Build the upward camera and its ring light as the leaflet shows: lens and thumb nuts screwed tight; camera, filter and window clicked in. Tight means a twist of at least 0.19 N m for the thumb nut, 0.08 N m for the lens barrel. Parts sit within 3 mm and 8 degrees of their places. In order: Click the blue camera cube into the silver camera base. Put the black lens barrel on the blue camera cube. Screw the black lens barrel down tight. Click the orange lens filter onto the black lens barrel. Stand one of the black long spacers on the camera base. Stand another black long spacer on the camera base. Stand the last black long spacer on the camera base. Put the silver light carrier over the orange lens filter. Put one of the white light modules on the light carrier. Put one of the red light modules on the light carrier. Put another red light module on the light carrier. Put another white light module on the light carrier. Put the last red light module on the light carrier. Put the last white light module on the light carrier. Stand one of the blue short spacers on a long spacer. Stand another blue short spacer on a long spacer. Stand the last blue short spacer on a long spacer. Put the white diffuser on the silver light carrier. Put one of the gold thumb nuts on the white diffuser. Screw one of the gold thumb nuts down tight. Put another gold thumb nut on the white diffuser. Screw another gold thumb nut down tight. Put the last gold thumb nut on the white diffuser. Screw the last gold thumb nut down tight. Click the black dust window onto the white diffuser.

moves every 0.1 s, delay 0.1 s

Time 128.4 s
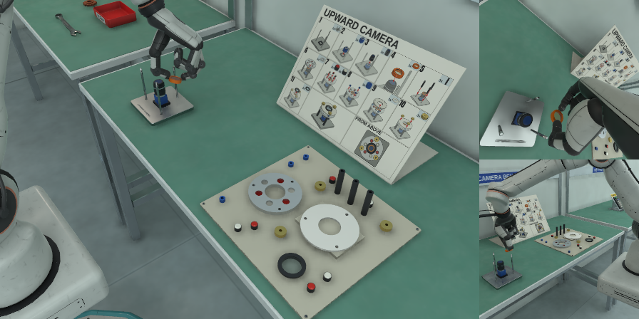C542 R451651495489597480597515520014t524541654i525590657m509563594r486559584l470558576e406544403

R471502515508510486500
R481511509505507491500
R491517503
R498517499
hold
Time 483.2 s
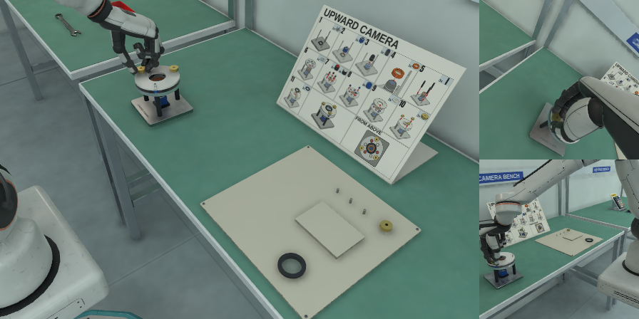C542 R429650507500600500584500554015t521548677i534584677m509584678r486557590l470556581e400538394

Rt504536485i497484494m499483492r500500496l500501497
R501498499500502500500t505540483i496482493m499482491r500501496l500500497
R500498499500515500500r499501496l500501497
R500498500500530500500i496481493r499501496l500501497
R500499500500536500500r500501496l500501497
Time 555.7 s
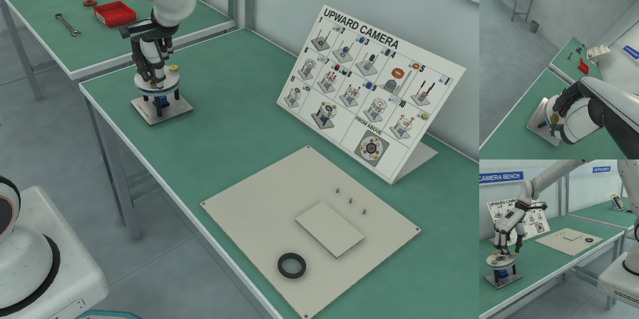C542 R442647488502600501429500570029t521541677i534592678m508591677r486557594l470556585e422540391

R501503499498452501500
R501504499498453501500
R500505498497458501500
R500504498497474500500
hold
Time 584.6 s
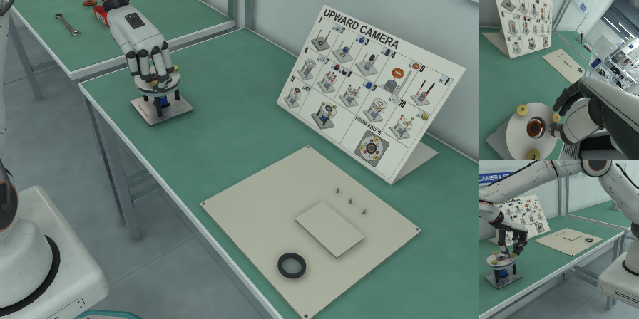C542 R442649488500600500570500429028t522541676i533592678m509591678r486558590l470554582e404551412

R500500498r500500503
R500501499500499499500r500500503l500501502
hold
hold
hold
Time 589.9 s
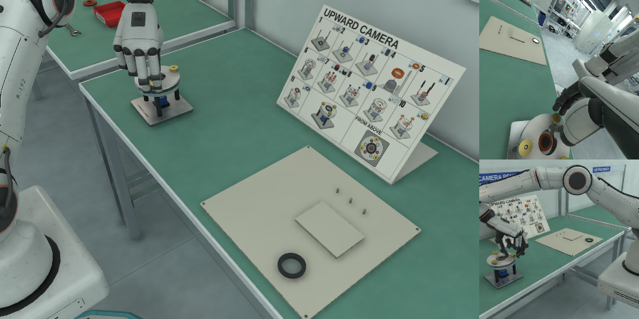C542 R442650488500600500499500400031t521540676i534592678m509592678r486558589l469557582e414567423

Rr500500503l501499501
R500498498r500500503l501499501
R500492498l501499501
R500485498r500499502l501499501
R500483499
R500485499
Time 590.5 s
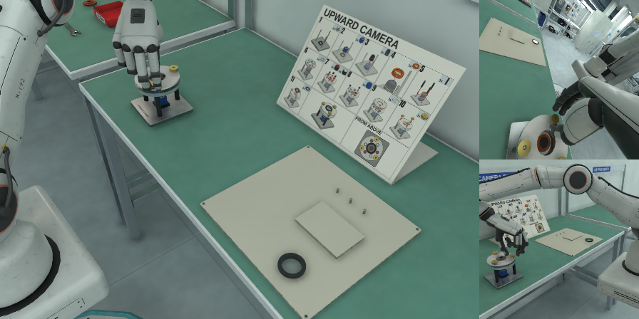C542 R442646488500600500499500400030t521541676i534592678m509592678r486557594l470555584e414566422

R500491499
hold
hold
hold
hold
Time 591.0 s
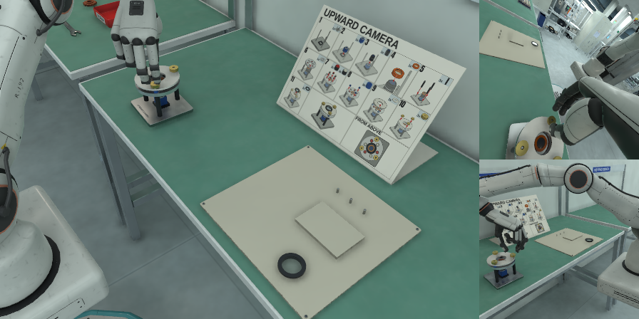C542 R442643488500600500499500400030t521541676i534592678m509592678r486557594l470555585e414566422

Rt500498501i499503501m500499500
Rt500487503i498517504m499488492
Rt500467503i495534503m498471466
Rt501458500i494545498m499471442
Rt501460496i491535495m501487446
Rt500476495i492519495m502499473
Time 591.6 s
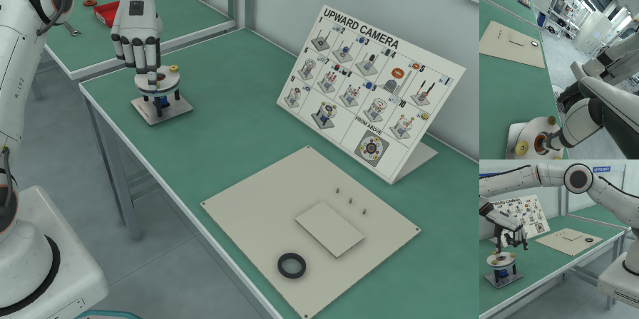C542 R442643488500600500499500400084t522495678i526642679m508560618r486557594l470555585e414566422

Rm501499492
Ri499502499m500501494
Rt500499500
hold
hold
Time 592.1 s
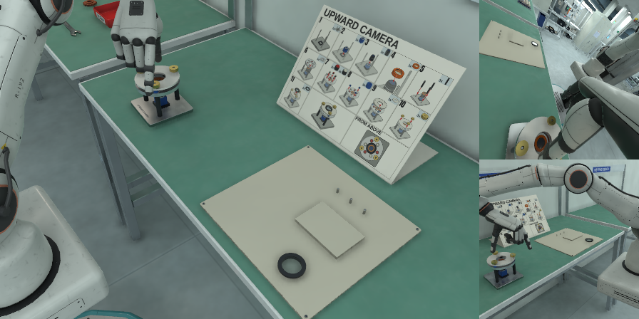C542 R442643488500600500499500400100t521484675i522648676m509562605r486557594l470555585e414566422

hold
hold
R500498497i500497501
R503494493500499500500t500506501i500487502
R507490488500498501500t500511502i500482502
R513494481499494504500t500512501i500486501
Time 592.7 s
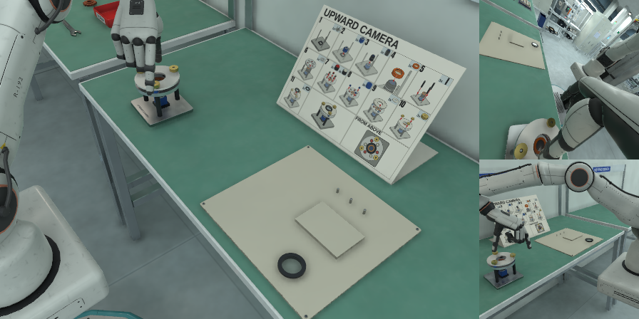C542 R443641486500600500501500400086t521491677i522634678m509562605r486557594l470555585e414563420

R519501473498489507500t500512500i500489500
R525506464498486509500t500510500i500489500
R529507458498485509500t500511500i500490500
R531508456497484509500t500511500i500489500
R531508455497483509500t500510500i500491500
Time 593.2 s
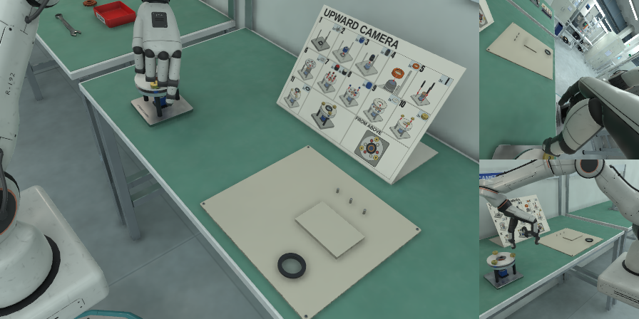C542 R457644467484599495527499404058t522510677i522616678m509562605r486557594l470555585e419551408

R531508456496484509500t500510500i500496500
R531509456494484508500t500510500i500497500
R531509457493484507500i500490499m500500499r500501498l500500499
R529509458494484507500t500499500i500499500m500500501r500501500l500500501
R530509456494483507500t500500499i500501500m500500501l500500501
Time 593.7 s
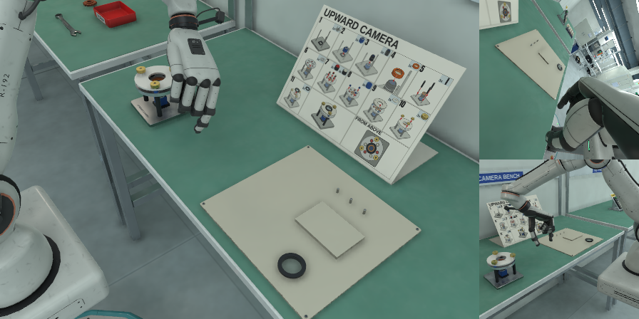C542 R472650443471594480555499417041t522522677i522606678m509562605r486557593l470555584e424545399

R530509456493483507500t500501500i500504500r500500501
R530509458492484506500
R530509458492484505500
R529509458492484504500
R528509458491484504500
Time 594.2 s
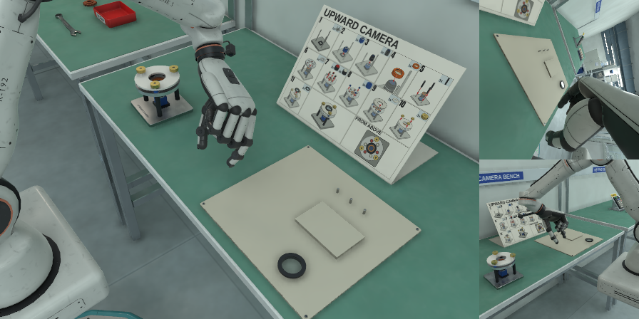C542 R488655418468585459578499437042t522522677i522610678m509562606r486557594l469555585e428543392

R528510457491483504500
R529510457491483503500
R528509458491483503500
R528510457490483502500
R528510457490483501500
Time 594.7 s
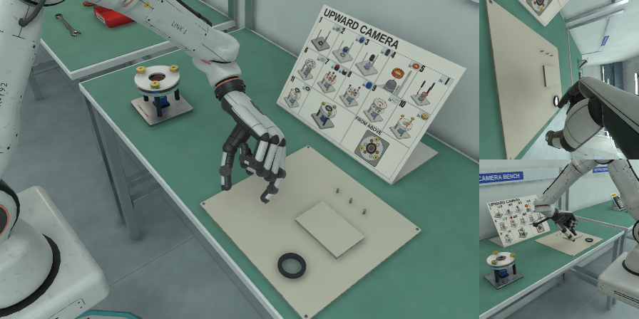C542 R504660393477574436594498465042t522523677i522610678m509562606r486557594l469555585e433542387

R527510458490483500500
R526510458490483500500
R525510459491483500500
R522510464491485500500
R517511472493487499500
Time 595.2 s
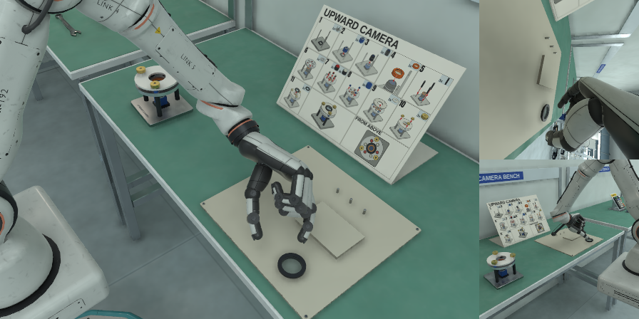C542 R519665371496560420600498494042t522523677i522610678m509562606r486557594l469555585e438542382

R511515483496492499500
R505517491
R502511498
hold
hold
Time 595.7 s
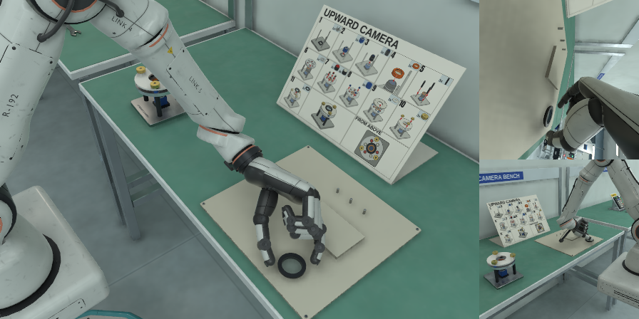C542 R523672366502557418600498501042t522523677i522610678m509562606r486557594l469555585e442545382

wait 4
R500499500
hold
hold
hold
R499506499
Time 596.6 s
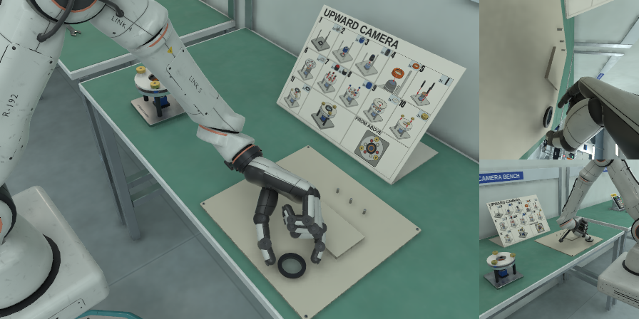C542 R523671366502558418600498501042t522523677i522610678m509562606r486557594l469555585e442545382

R498512499
R498512499
R499507499
R500503499500499499500
hold
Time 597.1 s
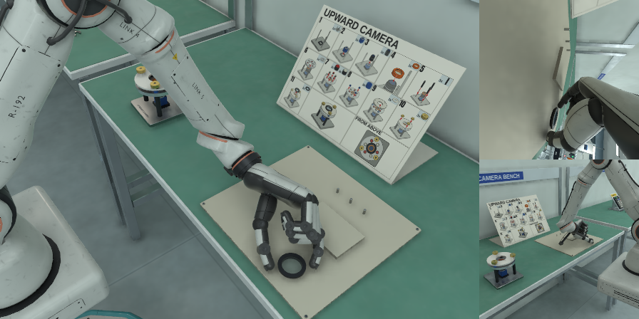C542 R523676366503557418600497501043t519522677i522610678m509562606r486557594l469555585e445548384

R499501498500500500500t503501500
Ri499500500
Rt504501500
Rt503504500i500498500
Rt502506500i500495500
Ri500495500
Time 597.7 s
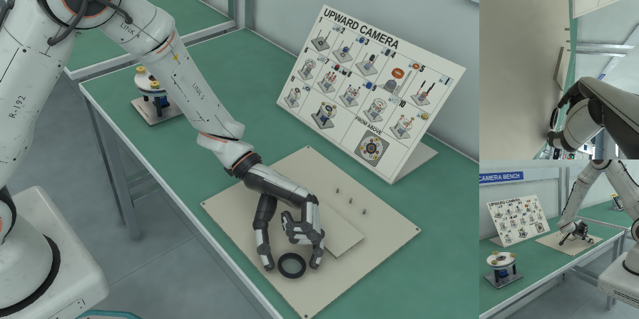C542 R522676366502557418600498501040t519524677i521608678m509562606r486557594l469555585e445548384

Rt503506500i500495500
Rt503505500i500495500
Rt503505500i500495500
Rt503506500i500495500
Rt503502500i500498500l501500499
Rt503505499i501495499m500500497r500500497l501500498
Rt503507499i501493499m500499495r500500496l501500496
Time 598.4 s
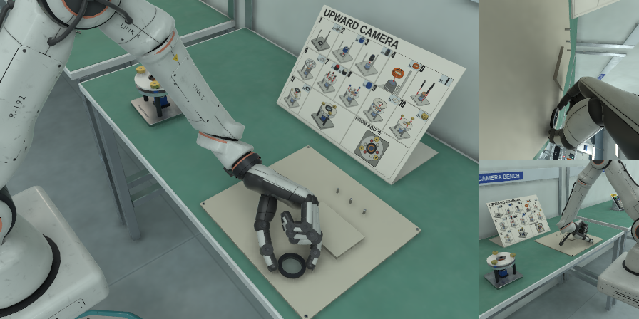C542 R523676366503557418600498501032t519529677i521603678m509562606r486557594l470555585e445548384

Rt503508499i501493499r500500496
Rm500500495r500500496l501501496
Rm500500495r500500496l501501496
Rm500500496r500501496
Rm500500496r500501496l500501497
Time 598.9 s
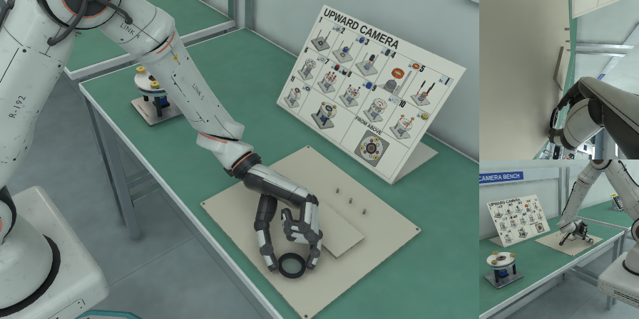C542 R523676366503557418600497501031t519529677i522602678m509561597r486557587l470556578e445548384

R499500499
R499496499m500501497r499501497l500501497
R498490500
R495483506500499499500t500507499i500493499m500502498r499502498l500501499
R491479513500497499500
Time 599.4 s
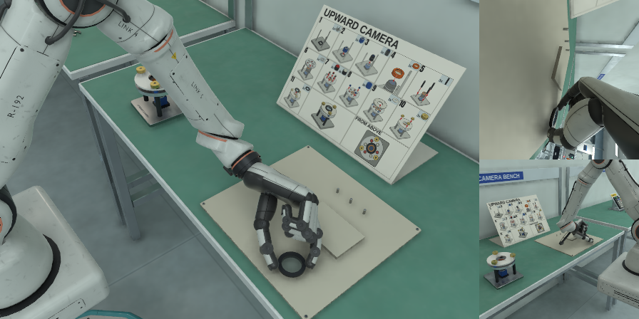C542 R522673366503557418600497502031t521530677i522602678m509562593r486558582l469558574e442546383

R485482522500495500500
R479488531500493501500
R474491538500491500500
R471490542500490500500
R470489544500490501500
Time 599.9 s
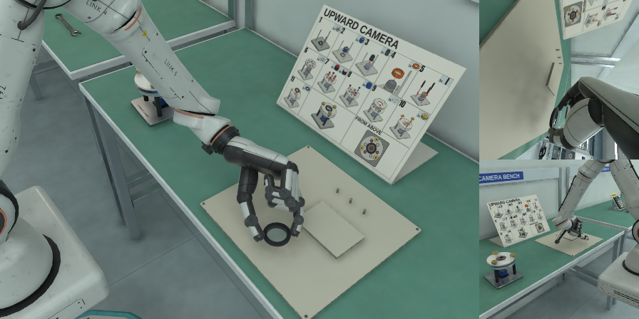C542 R512666382515557419599496515032t520530677i521602678m509564592r485560582l469559574e430540386

R470490543500491501500
R470491544500490501500
R470490544500490501500
R470490544500490501500
R471490542500491501500
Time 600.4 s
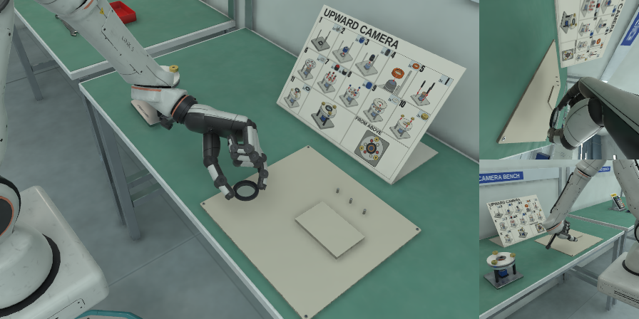C542 R497660407531557424594496535032t520530677i521602678m509564592r485560582l469559574e417538389

R471490543500490501500
R471490543500490501500t499507499i501493499
R470490543501490501500
R471490544501490501500
R471490543500490501500
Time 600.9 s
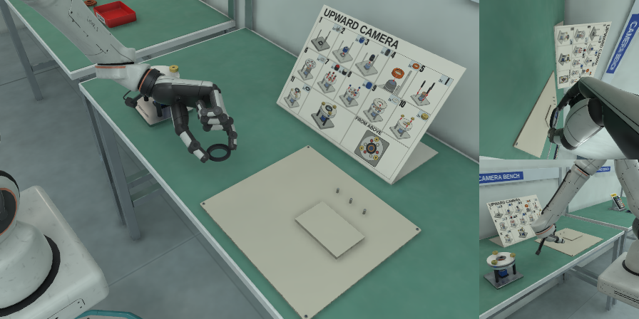C542 R482655432545557431585497553031t519530677i521602678m509564592r485560582l469559574e408537392

R471490544500490501500
R471490543501490501500
R472490542501490501500
R472490542500489501500
R471490543500489500500
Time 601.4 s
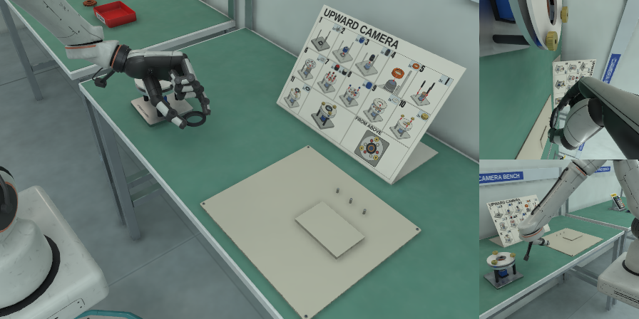C542 R467650456558557441573497568031t519530677i521602678m509564592r485560582l469559574e401539396

R472490542501490500500
R472490542501490501500
R472489542501489501500
R472490541500489500500
R473490541500489500500
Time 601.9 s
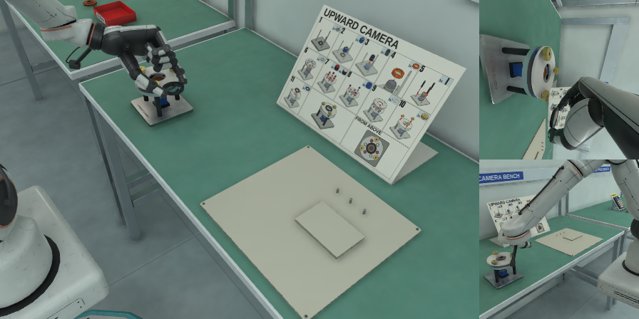C542 R452644481568556453558497582031t519530677i521602678m509564592r485560582l469559574e394542401

R473490541501489501500
R477493534501491501500
R481498527501492501500
R489509517501494500500
R495517508501498500500
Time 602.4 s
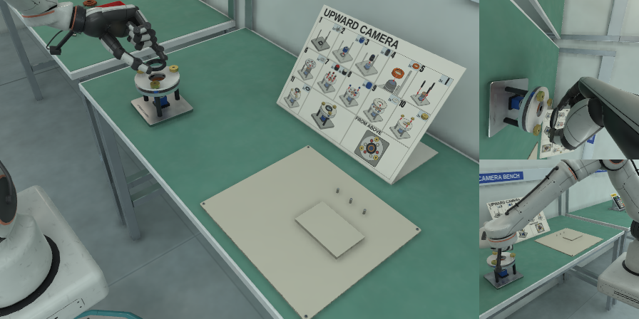C542 R440642501575557465543498590031t519530677i521602678m509564591r485560582l469559574e390547407

R499520502
R500517500
R501510498
hold
R500499499
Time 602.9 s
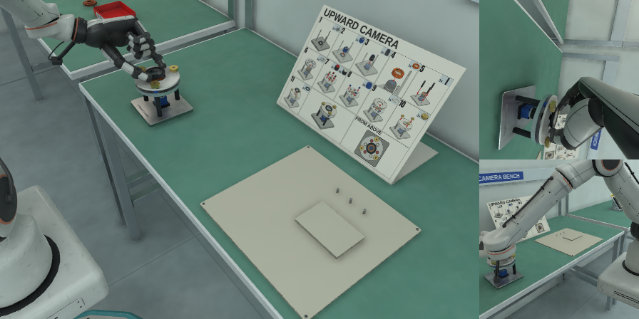C542 R439650502575557466543498590031t519530677i521602678m509564592r485560582l469559574e390550410

hold
hold
R502499498500500501500
R504499497
hold
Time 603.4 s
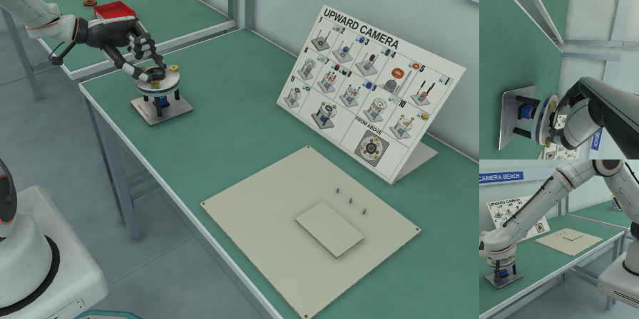C542 R440650502575557466543498590031t519530677i521602678m509564591r485560582l469559574e390550410

R501500499
R500502499
R500503499
hold
hold
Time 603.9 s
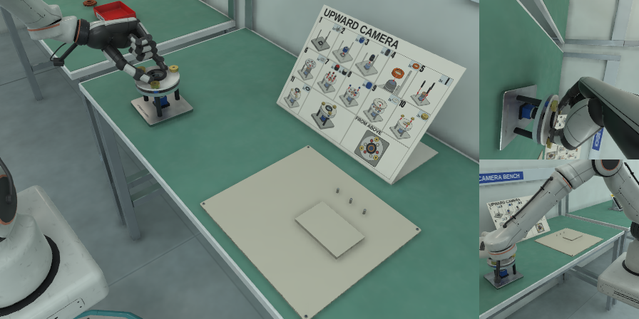C542 R440651502575557466543498590031t519530676i521602678m509564592r485560582l469559574e390550410

hold
hold
R501499498
hold
hold
R501500497
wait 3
Rt500503500i501496500
R501499498t499500500i500499500
R500496498t500499500i500501500
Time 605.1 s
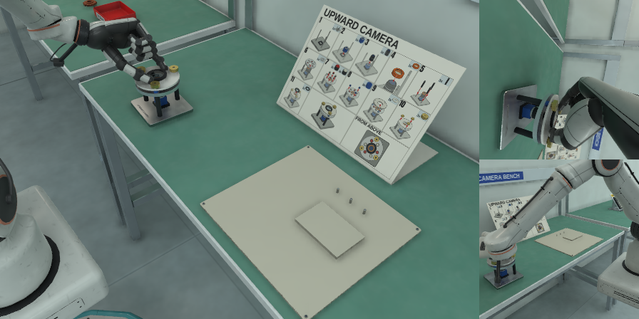C542 R440651502574557466543498590031t519531676i521603679m509564591r485560582l469559574e390550410

R500493498t500498500i500501500
R499490498t499497500i500501500
R498491499501499500500t499496500i500502500
R498494499t500496500i500504500m500499502r500499502l500499502
Rt501498500i500502499m500499507r500500505l500500504
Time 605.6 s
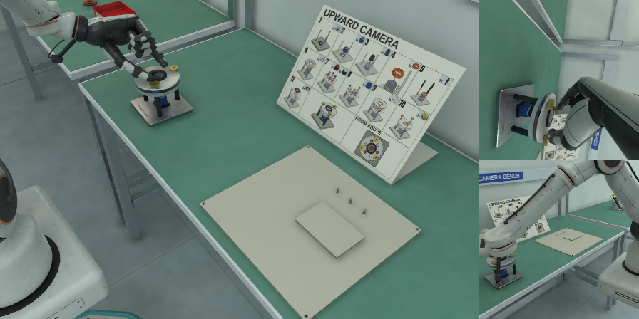C542 R440648502575558467542497591037t519527676i521606679m509564592r485559582l469559574e390548408

Rt502499500m500499510r500499505l501498507
Rm500500508r500500505
Rt501504500i500497500m500500507r500498507l501498506
Rt501509500i500492500
Rt500512500i500489500
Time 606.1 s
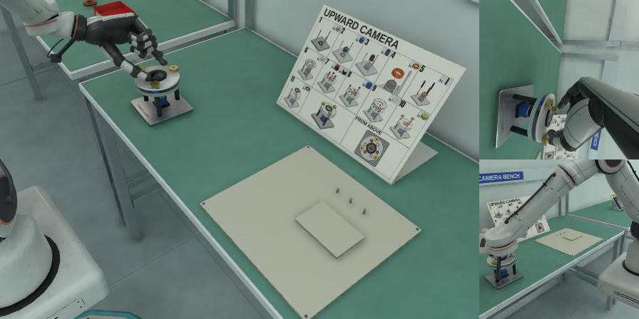C542 R440648502575558467542497591035t521528677i521606678m509562604r486557592l470556584e390548408

Rt500511500i500489500
Rt500499500i500499500
Rt501503499i501496499m500500498r500501498l501500498
Rt500503500i500496500m500499500r500500501l501500500
Rt500503500i499497500m500500501r500500501
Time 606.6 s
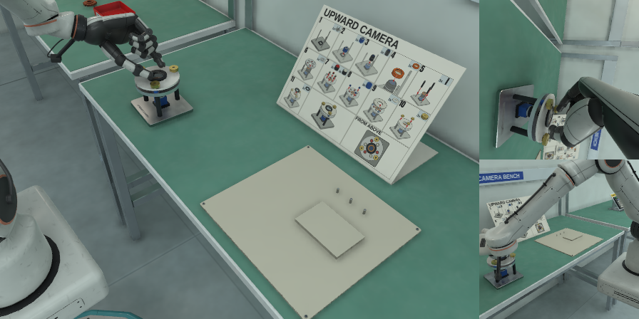C542 R440648502575558467542497591019t522538676i522595677m509562604r486557592l470555584e390548408

Rt499503501i499498501m500500501l500500501
Rt500502500i500498500l500500499
Rt501506499i501494499m500500496r500501496l500500497
Rt500501500i500499500m499500500r501500500l501500500
Rt500499500m500500501r500500501l500500501
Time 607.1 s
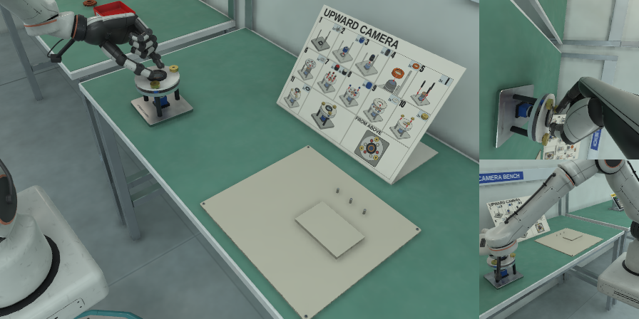C542 R440648502575558467542497591010t522544676i522589678m509562603r486558591l470555583e390548408

hold
hold
R501503499
R501507499l501500500
R501507499
R500505499
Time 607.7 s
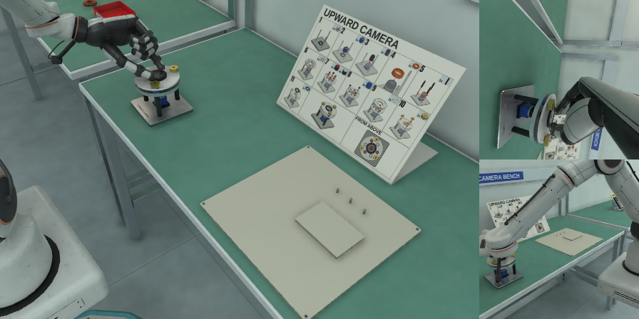C542 R440650502575558467542497591013t521542676i522591678m509562605r486557593l470555584e390549409

hold
R500502499
R500497499
R500491499t501500501
R500486499
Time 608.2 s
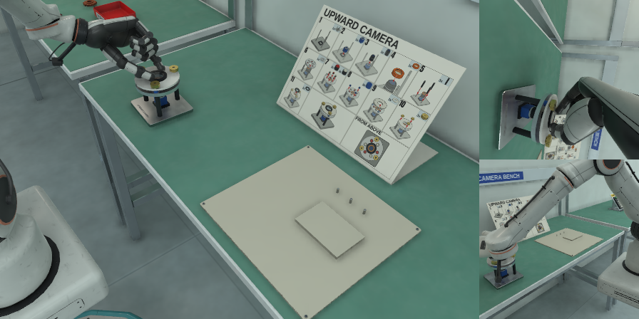C542 R440649502575557467542497591013t521542676i522591678m509562605r486557593l470555584e390549409

R500485499
R500491498
hold
R501499499
hold
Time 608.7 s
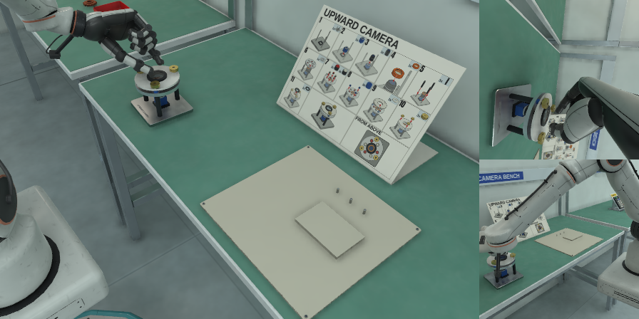C542 R440645502575558467542497591013t521542677i522591678m509562605r486557593l470555584e390547407

hold
hold
R500490499t500496500i500504500
R500481498t500490500i500510500
R504475493t500485500i500514500
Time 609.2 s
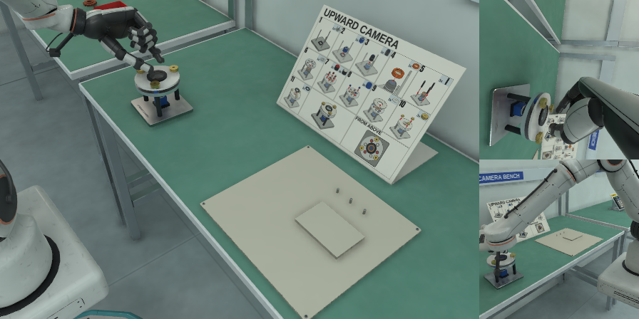C542 R440641502575558467542497591020t521537677i522596678m509562605r486557593l470555584e391546405

R510475487t500483500i499516500
R519480480
R525485473t500494499
R529488468
R529488467
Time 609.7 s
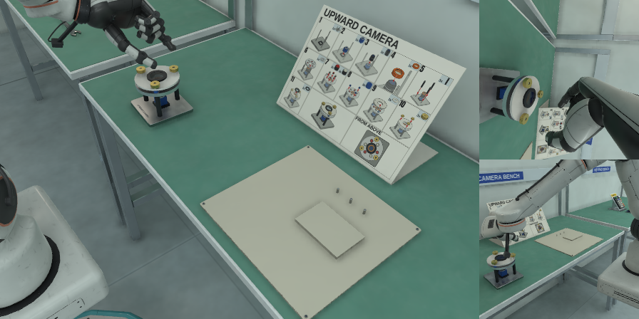C542 R451632490575558468542497591045t521521677i521612678m509562605r486557593l470555584e395537392

R526489470
R522492475
R516497482
R511500487
R505500493
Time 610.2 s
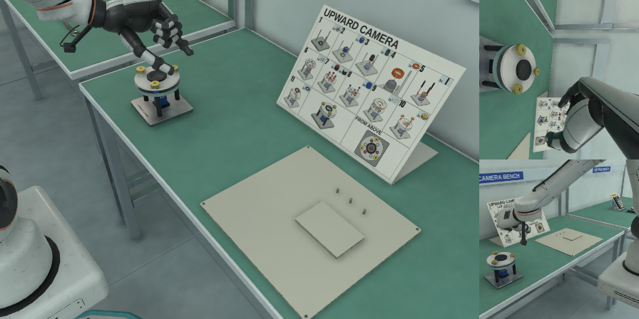C542 R461629478575558468542497591045t521520676i521612678m509562605r486557593l470555584e399532382

hold
hold
hold
hold
hold
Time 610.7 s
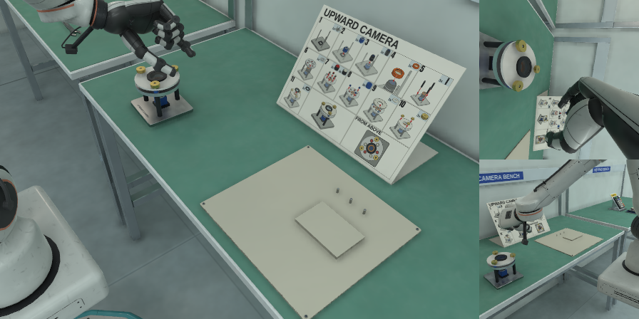C542 R461629478575558467542497591045t521520676i521612678m509562605r486557593l470555584e399532382

hold
hold
hold
hold
hold
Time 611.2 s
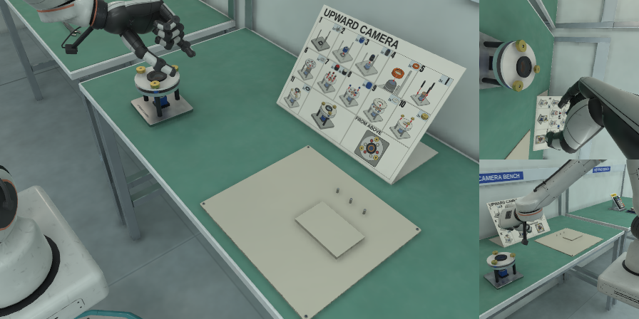C542 R461629478575558467542497591045t521520676i521612678m509562605r486557593l470555584e399532382

done
